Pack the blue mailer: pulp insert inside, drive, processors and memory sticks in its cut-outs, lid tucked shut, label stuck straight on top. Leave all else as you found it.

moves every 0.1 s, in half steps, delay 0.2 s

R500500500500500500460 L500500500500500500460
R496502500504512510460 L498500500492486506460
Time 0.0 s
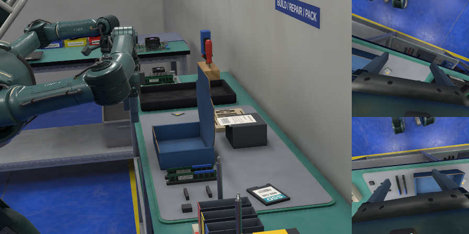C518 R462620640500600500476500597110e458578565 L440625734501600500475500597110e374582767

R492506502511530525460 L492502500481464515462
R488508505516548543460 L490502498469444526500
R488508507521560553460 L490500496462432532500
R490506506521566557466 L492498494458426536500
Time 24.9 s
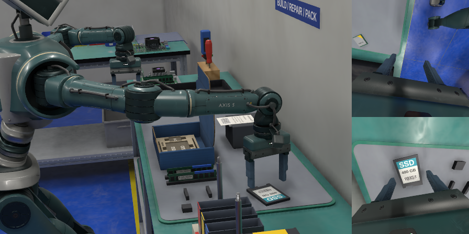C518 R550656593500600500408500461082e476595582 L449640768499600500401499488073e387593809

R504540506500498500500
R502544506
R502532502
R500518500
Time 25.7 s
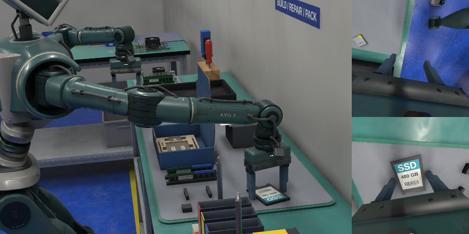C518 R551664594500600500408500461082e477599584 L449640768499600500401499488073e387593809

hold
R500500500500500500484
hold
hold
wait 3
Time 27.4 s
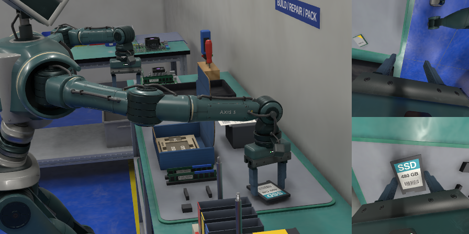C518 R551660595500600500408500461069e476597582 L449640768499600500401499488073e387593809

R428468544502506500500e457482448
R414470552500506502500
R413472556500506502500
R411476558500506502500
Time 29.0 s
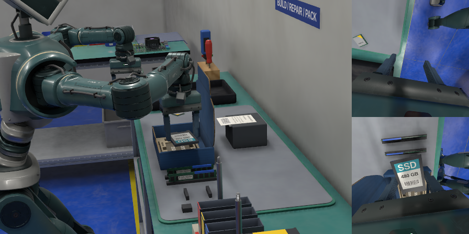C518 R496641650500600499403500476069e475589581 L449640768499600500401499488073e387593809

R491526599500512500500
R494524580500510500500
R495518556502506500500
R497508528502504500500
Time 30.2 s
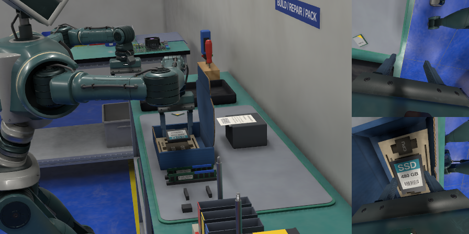C518 R494653678501600499401501488069e487593604 L449640768499600500401499488073e387593809

R500520500
R500512498
R498508500
R498504502
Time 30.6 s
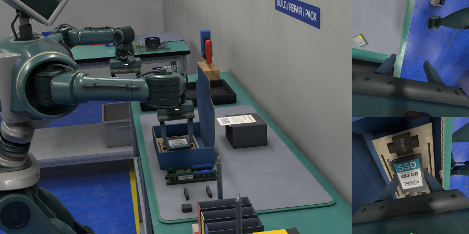C518 R494659678503600497401502488069e487595605 L449640768499600500401499488073e387593809

R496502504
R498504502502500504500
R498508500504500508500
R500506498504500508500
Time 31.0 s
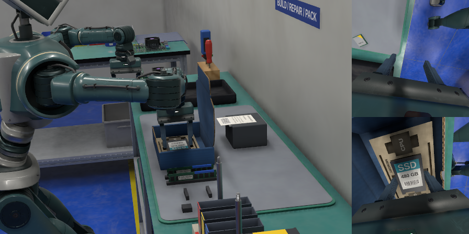C518 R493660679503600497401502488069e487595605 L449640768499600500401499488073e387593809

R500502500
hold
hold
R500500500500500500510
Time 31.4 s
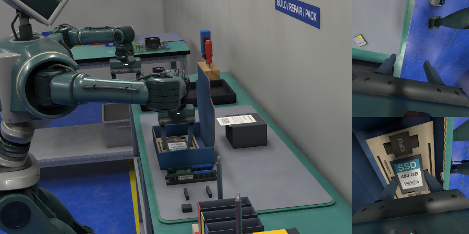C518 R493661678498600500401498488069e487596604 L449640768499600500401499488073e387593809

R500500500500500500504
hold
hold
hold
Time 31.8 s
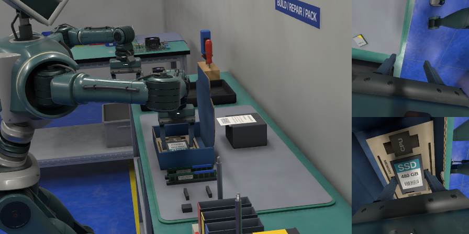C518 R493661678499600499401498488073e487596604 L449640768499600500401499488073e387593809

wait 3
R500484500 L530510507500490500475
R500464500 L563520513500480500500
R502444500 L587530516500470500500
R502436498 L599532519502466498500
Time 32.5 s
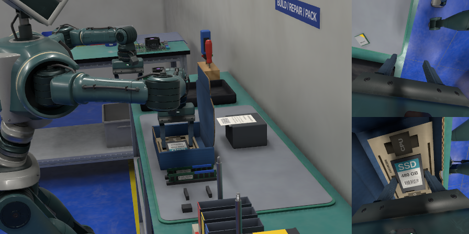C518 R493657678499600500401499488073e487595604 L455642769498600499402498481060e391594808

R499446488500506500500 L603532521502464498500
R497464472500514500500 L605532523502462498500e574510464
R491476444500520500500 L605536521502462496500e576510458
R486478419500522500500 L601538517502464496500e572510454
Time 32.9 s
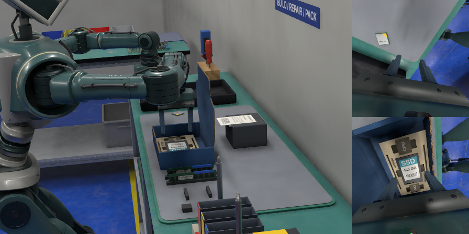C518 R493646676499600500400499493073e486591601 L476649774498600499410498456048e407597802

R483480401500522500500 L581534512502472498500
R483484397500522500500e441496405 L558524507502480498500
R483486397498526500500e433496405 L532512504502488498500
R481490399498528500500e428504413
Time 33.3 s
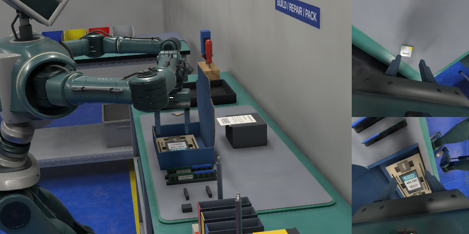C518 R490642657499600501400499509073e476590582 L493656776499600499421499439048e420599793

R486492417498524500500e437506433
R491494440500518500500
R495498470
R498500490 L500502500
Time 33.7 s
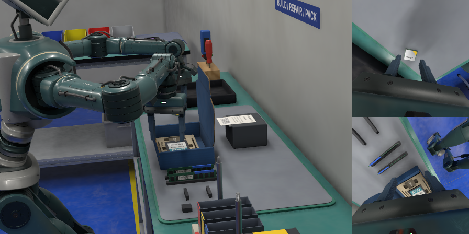C518 R487640639500600500403499526073e463590568 L494656777500600500422500437048e421599792

hold
hold
L500518500
L500536500500498500500
L500542500
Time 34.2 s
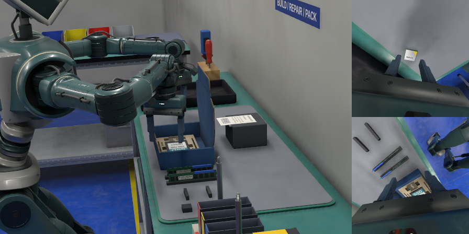C518 R486640638499600500404499527073e462591567 L494657777500600500422500437048e421600792

L500530500
L500516500
hold
hold
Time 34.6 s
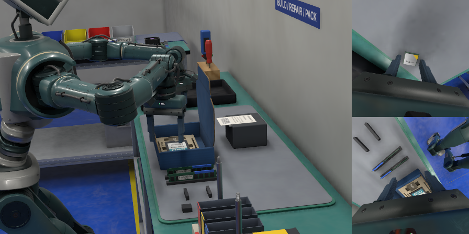C518 R486640638499600500404499527073e462591567 L494664777500600500423500436048e421603791

L500500500
L500500500500500500484
hold
hold
hold
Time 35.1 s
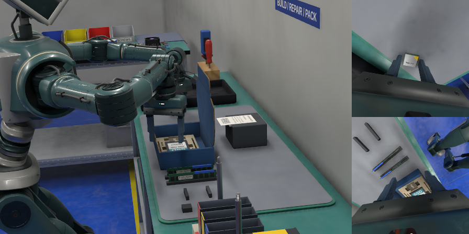C518 R486640638499600500404499527073e462591567 L494664777500600500423500436037e421603791

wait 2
L500482500
L500464496500504500500
L495458480500512498500
L490466458500522500500
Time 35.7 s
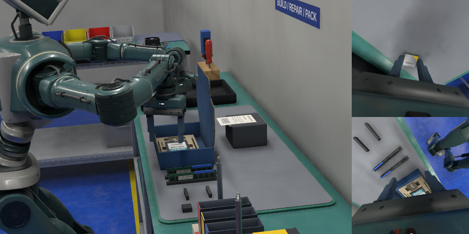C518 R486640638499600500404499527073e462591567 L494662777500600500423500436037e421601791

L485468431500526500500
L482466409500524500500
L479468399500522500500e515486487
L481470397500520502500e521482481
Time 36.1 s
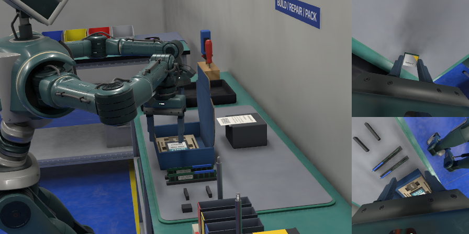C518 R486640638499600500404499527073e462591567 L492655766501600500414501449037e421599791

L483474395500520502500e529486473
L487474393498520502500e532490466
L493474394498520500500e538490458
L497478394500522500500e544490448
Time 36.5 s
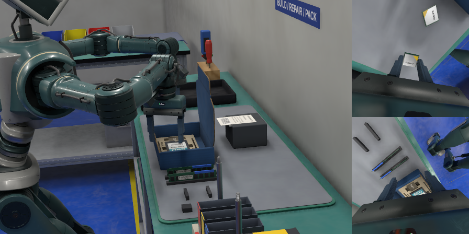C518 R486640638499600500404499527073e462590567 L488648744500600500407500463037e427596786

L505484392500524500500e547490438
L513490391500524500500
L519502395500522500500
L519512399498518500500
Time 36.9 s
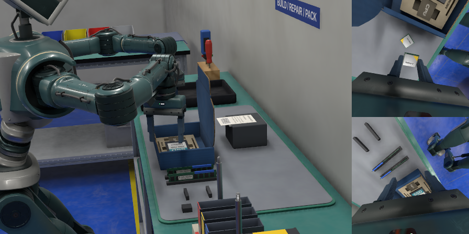C518 R486640638499600500404499527073e462591567 L488644721500600500402500478037e437594773

L514516419498510498500
L507516442
L503510470
L502504490500500500500
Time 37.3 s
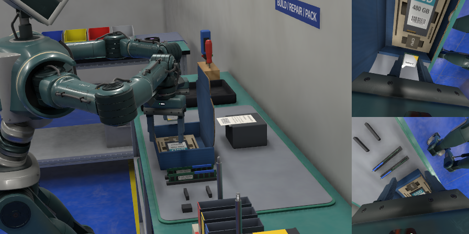C518 R486640638499600500404499527073e462591567 L491646702500600500401500489037e443596759

hold
hold
L503514486496500494500
L505530476492500490500
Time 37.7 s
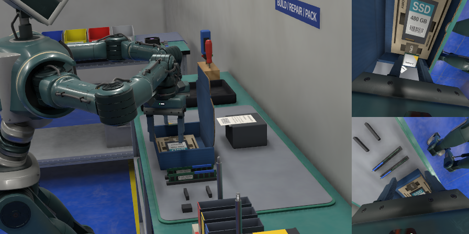C518 R486640638499600500404499527073e462591567 L491647699500600500401500489037e444596758

L503542480494502490500e498522502
L502546494496500492500e496516508
L500538500496500496500e496516508
L500526500
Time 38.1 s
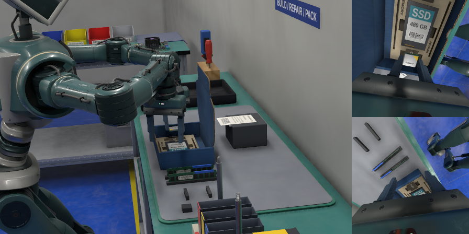C518 R486640638499600500404499527073e462591567 L492654696506600496401505489037e443600758

L500514500
L500508500
L498502502
L496502504502500502500
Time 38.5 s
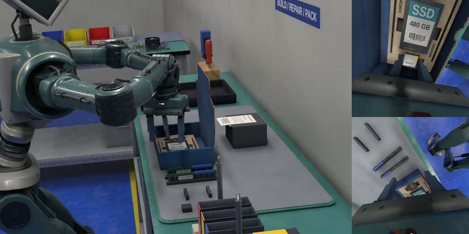C518 R486640638499600500404499527073e462591567 L492659696507600494401506489037e443602759

L496504504506500508500
L500506500511500513500
L500504498508500510500
hold
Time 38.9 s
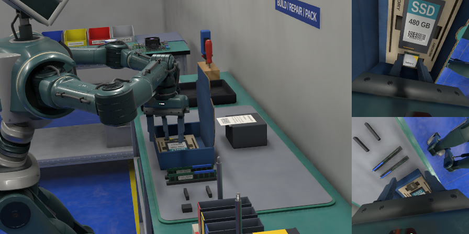C518 R486640638499600500404499527073e462591567 L491660696503600497401503489037e444602756

hold
hold
L502500500500500500510
L502500500500500500505
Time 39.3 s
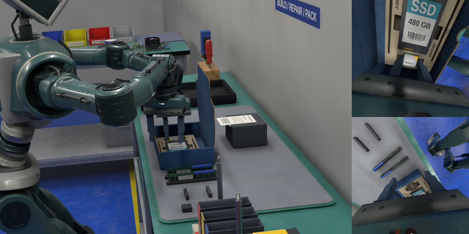C518 R486640638499600500404499527073e462591567 L491660696500600500401500489037e444602755

hold
hold
hold
hold
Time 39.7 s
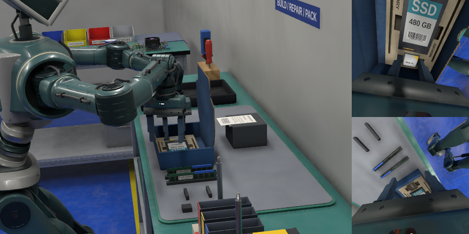C518 R486640638499600500404499527073e462591567 L491660696500600500401500489042e444602755

L500482500
L500462500
L500440500500502500500
L498432504500506502500
L497444518500516500500
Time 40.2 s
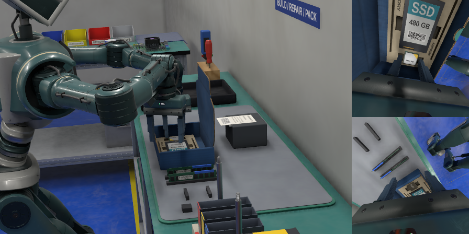C518 R486640638499600500404499527073e462591567 L491655696500600500401500489042e444599755

L492468536500528500500
L489488561500536502500e481488553
L486498579500538502500
L490512583500536502500
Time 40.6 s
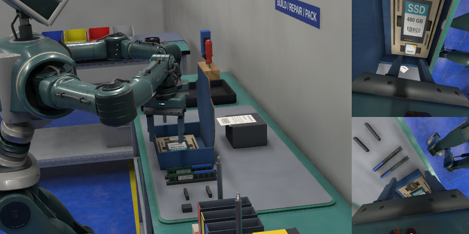C518 R486640638499600500404499527073e462591567 L490645701501600500400501504042e442595761

L496526576498536500500
L507540558498538502500
L516546541500536502500
L521542519500530500500
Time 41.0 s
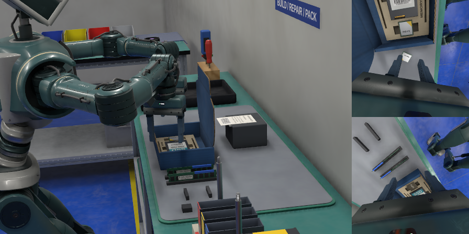C518 R486640638499600500404499527073e462591567 L489648718501600499405501531042e437597773

L518532505500522500500
L512516497
hold
L500502500
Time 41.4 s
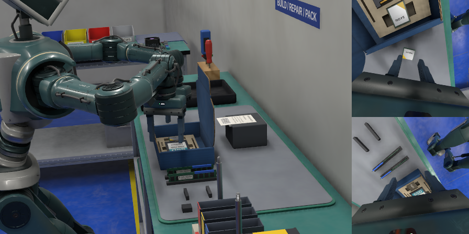C518 R486640638499600500404499527073e462591567 L493656722500600500413500549042e437600772

hold
L500504500500500500506
L502518498500498500500
L502534496500496500500
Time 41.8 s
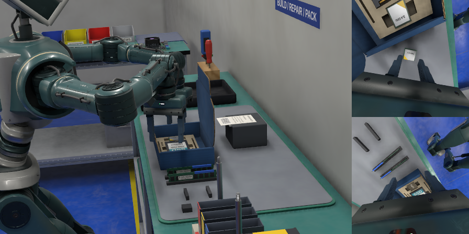C518 R486640638499600500404499527073e462591567 L493657721500600500413500549042e437601772

L500538498
L500530498e500506498
L500516500e502498498
hold
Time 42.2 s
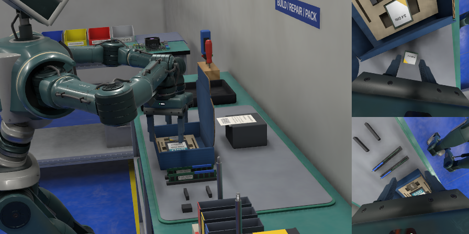C518 R486640638499600500404499527073e462591567 L493663721500600500412500547048e437604771

L500500500
hold
L500500500500500500485
hold
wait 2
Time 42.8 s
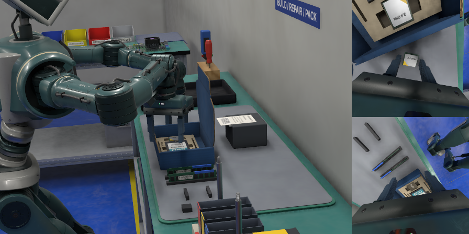C518 R486640638499600500404499527073e462591567 L493664721500600500412500547042e437603771

hold
L500500500500500500495
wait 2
L500480500500498500500
L496460498500496500500
L482444497500486500500
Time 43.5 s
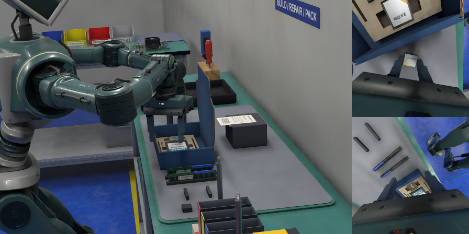C518 R486640638499600500404499527073e462591567 L493663721500600500412500547037e437603771

L466440494500476500500
L461436490502470500500
L465434486502468500500
L477440485500472500500
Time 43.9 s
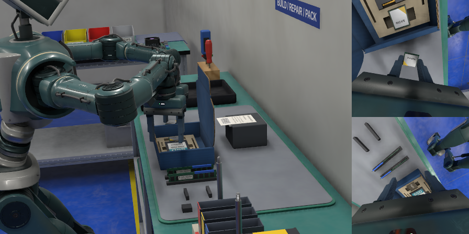C518 R486640638499600500404499527073e462591567 L487651720500600500406500533037e436598774

L489450488500480500500
L498472494500490500500
L500488498500496500500
hold
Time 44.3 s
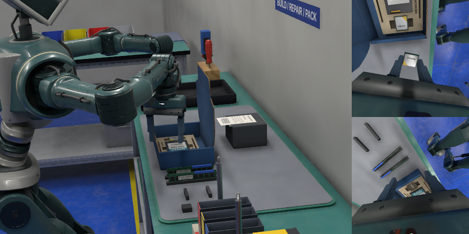C518 R486640638499600500404499527073e462591567 L484640717501600500402501519037e436593774

hold
B499500499
B495499489
B487498473
B478497455
